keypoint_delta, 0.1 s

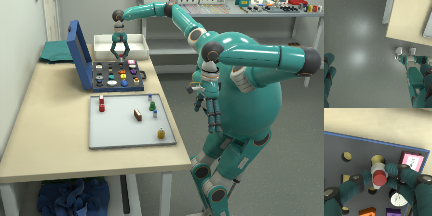R -216 750 2070, 3 100 1, 92 -3 38, 19, tips 0 -18 145, 12 18 147, -12 18 146. L 172 615 1111, -1 100 0, -30 0 95, 126, tips 0 75 145, 12 -74 147, -12 -74 147. Base. Camera 827, 2 46 89, 100 -4 0

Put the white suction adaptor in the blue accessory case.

R499513503513499507486500496t500508497i500494498m500494498 L500500500
